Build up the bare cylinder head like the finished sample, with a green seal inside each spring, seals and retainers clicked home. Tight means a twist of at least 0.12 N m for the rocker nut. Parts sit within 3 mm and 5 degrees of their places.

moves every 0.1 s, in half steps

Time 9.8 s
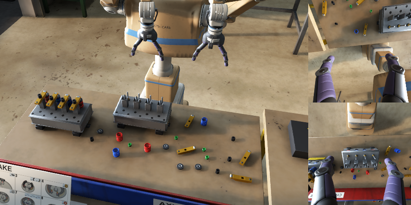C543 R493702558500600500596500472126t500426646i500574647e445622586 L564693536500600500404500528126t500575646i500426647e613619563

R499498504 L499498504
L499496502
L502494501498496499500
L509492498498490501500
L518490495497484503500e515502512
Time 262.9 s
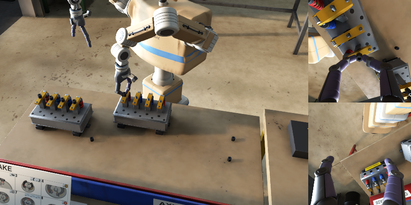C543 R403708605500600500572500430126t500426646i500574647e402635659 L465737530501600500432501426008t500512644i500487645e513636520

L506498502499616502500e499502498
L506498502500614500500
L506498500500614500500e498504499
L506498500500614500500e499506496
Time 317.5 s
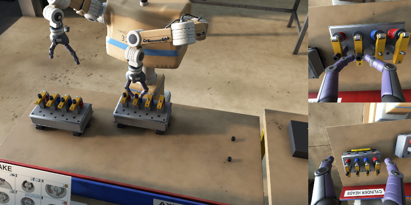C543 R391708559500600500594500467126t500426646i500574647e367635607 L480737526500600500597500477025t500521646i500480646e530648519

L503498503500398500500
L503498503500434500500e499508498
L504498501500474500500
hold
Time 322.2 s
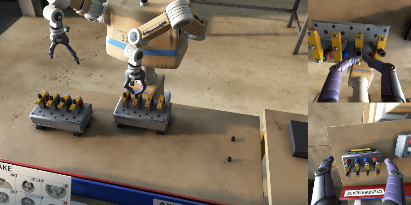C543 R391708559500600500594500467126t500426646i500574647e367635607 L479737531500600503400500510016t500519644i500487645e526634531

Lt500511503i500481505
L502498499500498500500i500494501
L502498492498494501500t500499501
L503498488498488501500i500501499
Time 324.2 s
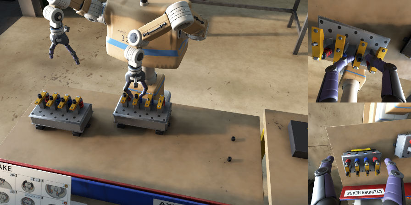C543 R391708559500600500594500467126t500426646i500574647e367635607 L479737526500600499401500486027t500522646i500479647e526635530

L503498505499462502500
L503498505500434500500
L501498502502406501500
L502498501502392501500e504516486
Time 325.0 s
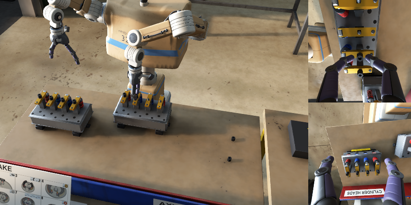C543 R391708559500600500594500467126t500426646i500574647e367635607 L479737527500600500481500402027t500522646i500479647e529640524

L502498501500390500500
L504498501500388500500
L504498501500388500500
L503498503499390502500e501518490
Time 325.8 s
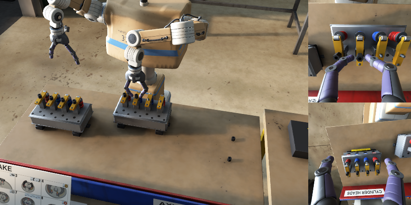C543 R391708559500600500594500467126t500426646i500574647e367635607 L479737527500600500600500494027t500522646i500479647e529647520

L504498501500398500500e500500500
L501498502499434502500
L501496502499474502500
hold
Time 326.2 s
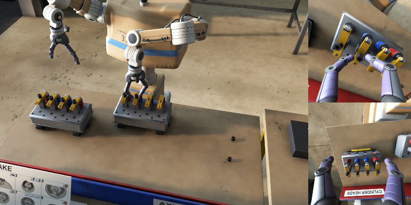C543 R391708559500600500594500467126t500426646i500574647e367635607 L479737527500600500595501533027t500522646i500479647e530647520

hold
Lt500495500i500505500
hold
Lt500495500i500505500
Lt500495500i500505500
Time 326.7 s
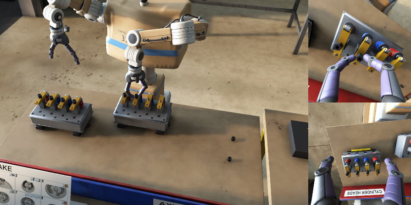C543 R391708559500600500594500467126t500426646i500574647e367635607 L479737527500600500595501532017t500517646i500484647e530647520

Lt500495500i500505500
Lt500500501i500505500
Lt500492497i500512495
Lt500475486i500535478
Lt500461473i500550457
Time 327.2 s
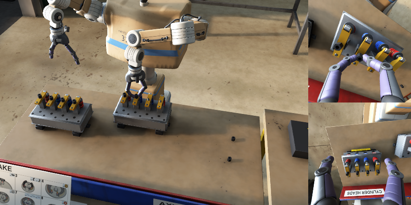C543 R391708559500600500594500467126t500426646i500574647e367635607 L479737527500600500595500532009t500514645i500488646e530648520

Lt500458468i500553449
L504496501500502500500
L502496501500518500500
L502496501500542500500t500460470e496488507
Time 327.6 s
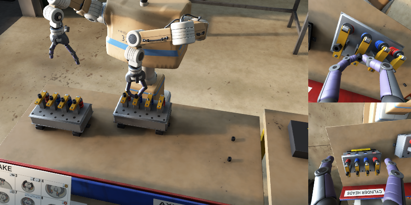C543 R391708559500600500594500467126t500426646i500574647e367635607 L479737527500600500596500528008t500513645i500488646e530648520

L501496502500574500500
L501496502498600499500
L501496502500614500500
L501496502500614500500e496480514
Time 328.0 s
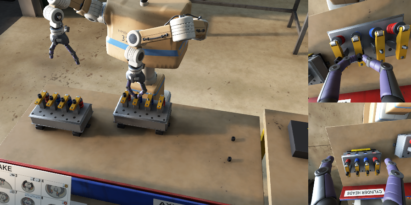C543 R391708559500600500594500467126t500426646i500574647e367635607 L479738527500600500589500453008t500513645i500488646e529644522

L501496502500614500500
L501496502498614499500
L501496502498618499500
L501496502500616500500e493480517
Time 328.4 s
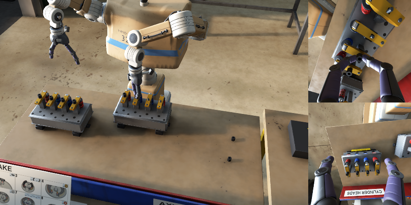C543 R391708559500600500594500467126t500426646i500574647e367635607 L479738527500600500525500403008t500513645i500488646e529641524

L503496503500616500500
L503496503498616499500
L503496503498618499500
L503496503500614500500e493482517
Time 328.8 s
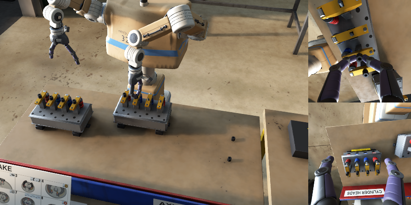C543 R391708559500600500594500467126t500426646i500574647e367635607 L479738527500600500445500417008t500513645i500488646e527637527

L503496503500614500500
L503496503498614499500
L503496503498616499500
L503496503500618500500
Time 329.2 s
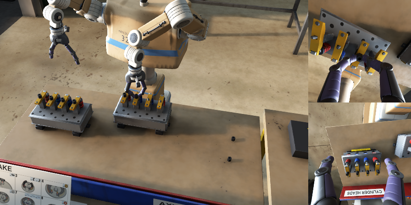C543 R391708559500600500594500467126t500426646i500574647e367635607 L479738527500600499401500485008t500513645i500488646e526633531

L503496503500616500500
L503496503500616500500
L503496503500614500500e499498504
L503496503500616500500e504504495
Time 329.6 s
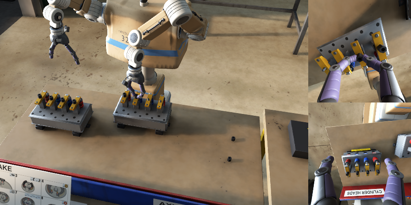C543 R391708559500600500594500467126t500426646i500574647e367635607 L479738527500600499416501555008t500512645i500488646e524631534

L504496501500616500500
L504496501500614500500e501502496
L504496501500614500500
L504496501500612500500
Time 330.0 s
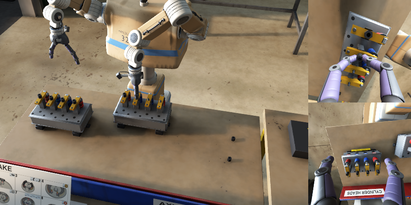C543 R391708559500600500594500467126t500426646i500574647e367635607 L479738527500600499485501599008t500513645i500488646e525632534

L504496501500588500500
L504496501500558500500
L504496501500528500500
L504496501500508500500
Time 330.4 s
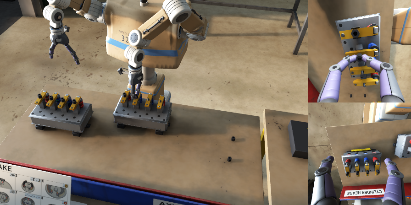C543 R391708559500600500594500467126t500426646i500574647e367635607 L479738527500600499531501595008t500513645i500488646e524630535

hold
hold
Lt500477488i500534480
L504496501500496500500t500499500i500501500
L504496501500486500500t500502500i500498500
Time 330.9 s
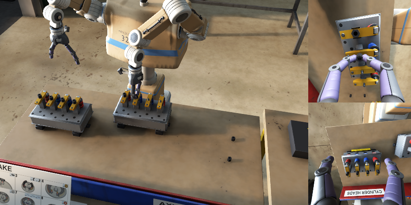C543 R391708559500600500594500467126t500426646i500574647e367635607 L479738527500600499529501596011t500514645i500486646e524630535

L504496501500474500500t500504500i500497500
L504498501500442500500t500504499i500497499
L501498502499410502500
L501498502499394502500t500500499
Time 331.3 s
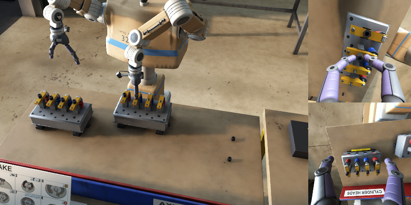C543 R391708559500600500594500467126t500426646i500574647e367635607 L479737527500600499491501600018t500518645i500483646e525632533

L503498503502392501500t500500501i500498500e507514483
L504498501502390501500t500501501i500498501
L502498501500390500500t500502501i500498501
L502498501498388499500
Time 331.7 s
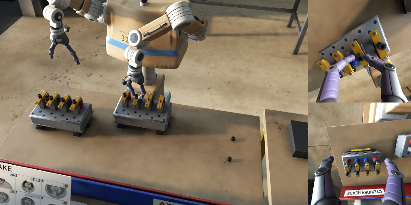C543 R391708559500600500594500467126t500426646i500574647e367635607 L479738527500600500417500555022t500519645i500481646e527635530

L503498503500390500500
L503498503499390502500t500501500i500499500
L503498503499392502500e503514488
L501498502500390500500
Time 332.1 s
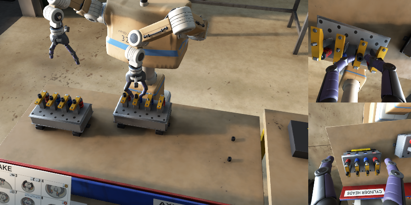C543 R391708559500600500594500467126t500426646i500574647e367635607 L480738527499600499402499479024t500520646i500480646e528638526

L501498502500390500500
L501498502500390500500
L504498501500392500500
L504498501500390500500e501514490
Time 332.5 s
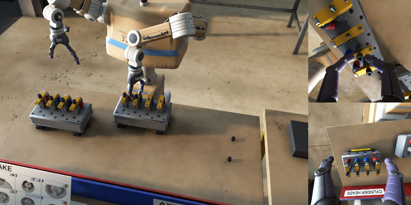C543 R391708559500600500594500467126t500426646i500574647e367635607 L479738527500600499447499415024t500520646i500480646e529642523

L501498502500392500500
L501498502500390500500
L501498502499392502500
L502498501499392502500
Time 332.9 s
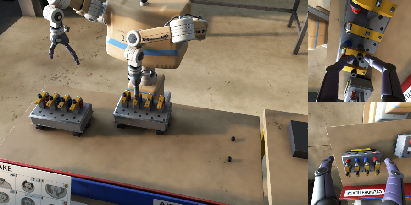C543 R391708559500600500594500467126t500426646i500574647e367635607 L479738527500600499523499403024t500520646i500480646e529645521

L504496501502392501500e502514492
L504498501502390501500
L501498502500390500500e499510496
L501498502500390500500e498500501
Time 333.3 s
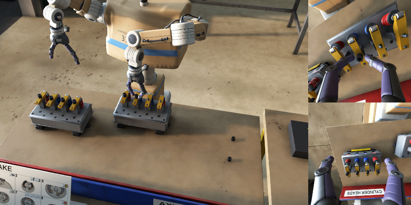C543 R391708559500600500594500467126t500426646i500574647e367635607 L479738527500600500585500448024t500520646i500480646e530648519

L502496501500392500500
L504498501500390500500e500500500
L504498501499396502500e499496502
L502498501499434502500
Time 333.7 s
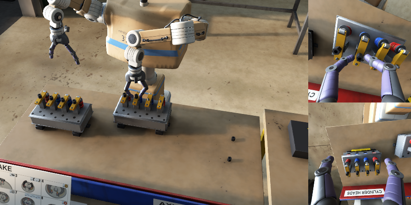C543 R391708559500600500594500467126t500426646i500574647e367635607 L479737527500600499598500520024t500520646i500480646e529647520

L504498501500476500500
hold
hold
Lt500496500i500505500
hold
